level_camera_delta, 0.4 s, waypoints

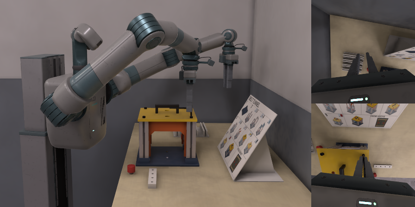R 142 336 1566, -1 100 0, -13 0 -99, 5. L 379 303 1994, 0 100 0, 29 0 -96, 24. Base. Camera 580, 0 20 98, 100 0 0

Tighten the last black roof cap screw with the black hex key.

R500504499501496500495 L500500500500500500500 B500500500
